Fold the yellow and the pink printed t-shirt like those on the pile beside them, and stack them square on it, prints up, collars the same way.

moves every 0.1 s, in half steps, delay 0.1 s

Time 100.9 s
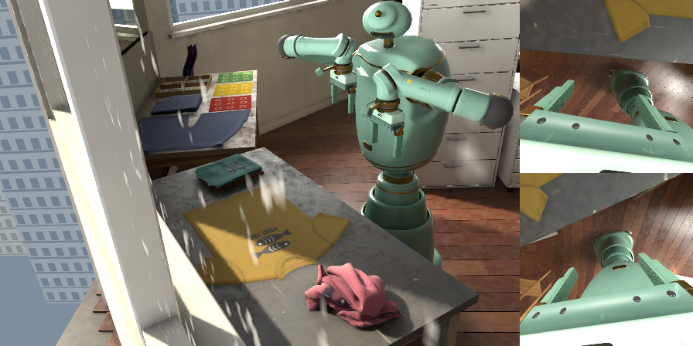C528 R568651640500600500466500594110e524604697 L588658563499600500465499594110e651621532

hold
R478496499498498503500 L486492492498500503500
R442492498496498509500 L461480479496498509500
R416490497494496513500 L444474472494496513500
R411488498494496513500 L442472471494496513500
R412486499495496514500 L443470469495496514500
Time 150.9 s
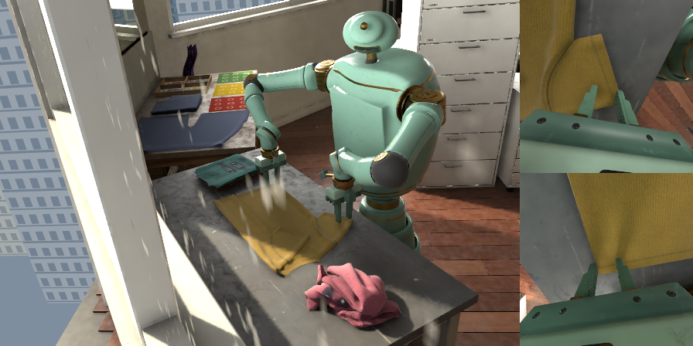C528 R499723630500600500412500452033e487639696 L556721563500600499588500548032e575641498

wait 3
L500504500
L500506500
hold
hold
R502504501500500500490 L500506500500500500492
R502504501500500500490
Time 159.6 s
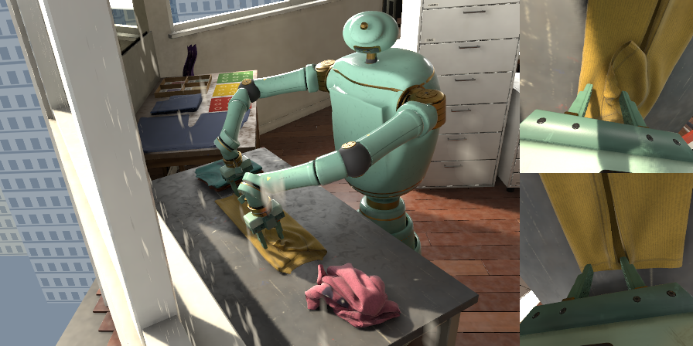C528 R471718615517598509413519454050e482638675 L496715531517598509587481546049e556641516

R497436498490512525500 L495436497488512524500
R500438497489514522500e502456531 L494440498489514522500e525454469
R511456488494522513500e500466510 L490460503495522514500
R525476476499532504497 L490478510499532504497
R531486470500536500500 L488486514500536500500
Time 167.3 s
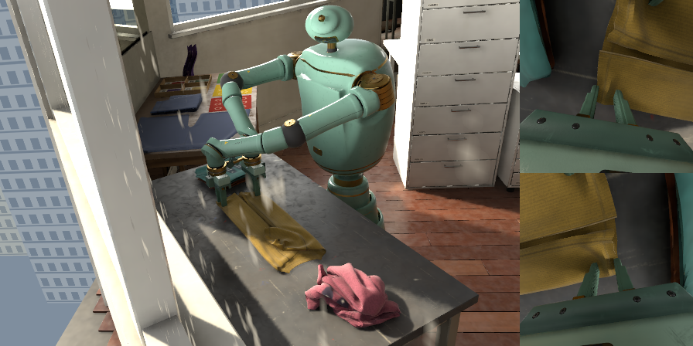C528 R482723618499600500452500588028e465631678 L450721603500600501548501412028e520651589

hold
R500506500501500498493 L503506500498500499492
hold
hold
L501506498
R500506503500500500494 L501506498500500500495
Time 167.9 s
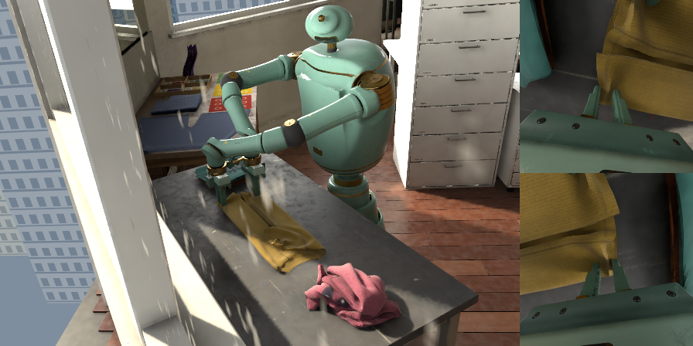C528 R482723618500600500452500588022e465631678 L450721603500600500548500412021e520651589

hold
hold
hold
R500506500500500500494 L502506497500500500493
hold
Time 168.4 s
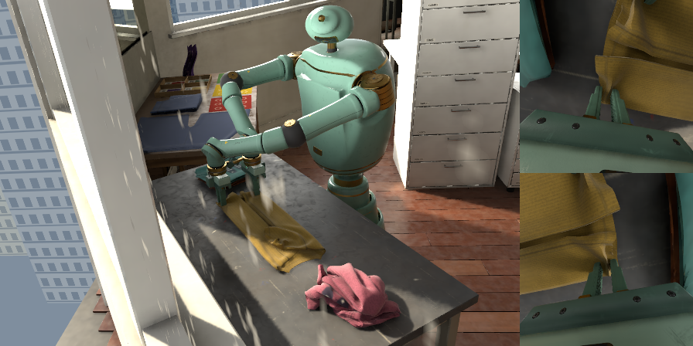C528 R482723618499600500452500588016e465631678 L450721603499600500548500412016e520651589

hold
L503506500500500497500
R500506503501500498496 L503506500500500497496
hold
R500504503500500500504
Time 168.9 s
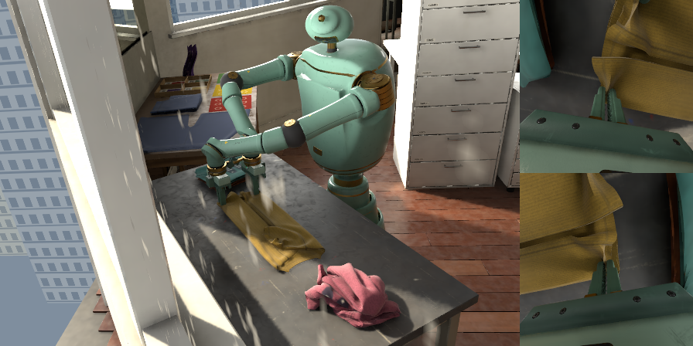C528 R482723618500600500452500588004e465631678 L451721603500600500548500412006e520651589

hold
R500506500500500500495
hold
hold
hold
hold
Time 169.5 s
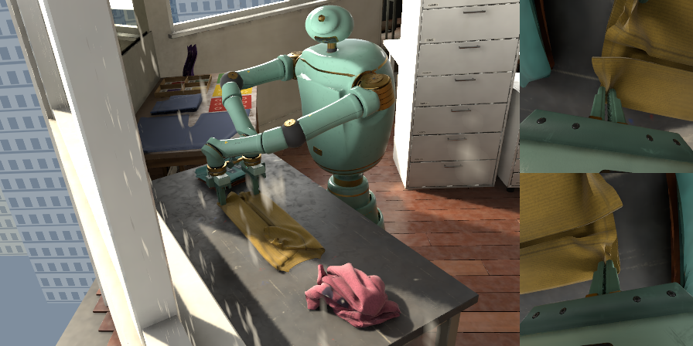C528 R482723618500600500452500588002e465631679 L451721603500600500548500412006e520651589

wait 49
R500504503501500498510
R500504503501500498508
R500504500
hold
R500504500500502500511
hold
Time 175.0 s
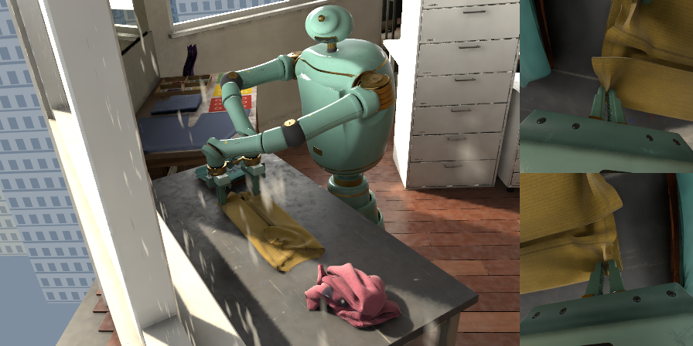C528 R482723618500600500452500588010e465631679 L451721603500600500548500412006e520651589

R500502503
R500502503
R499502502502500501510
hold
hold
